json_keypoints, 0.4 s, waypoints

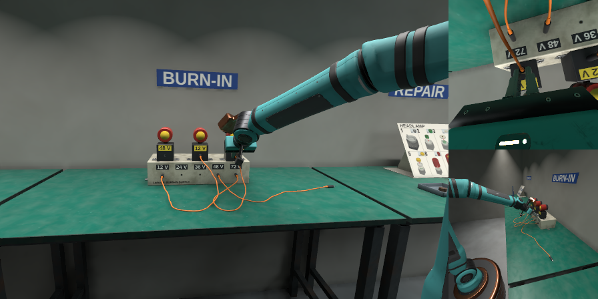R 674 340 935, 81 11 -58, -14 99 0, 11. Camera -256 401 1132, 98 -2 -19, -1 -100 3
{"arm": {"points": [576.8, 326.3, 1004.2, 675.8, 324.7, 934.7, 671.4, 355.4, 934.6]}}

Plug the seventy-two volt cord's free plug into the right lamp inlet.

{"arm": {"points": [589.4, 328.1, 1004.5, 687.6, 332.0, 934.9, 684.8, 351.8, 934.9]}}
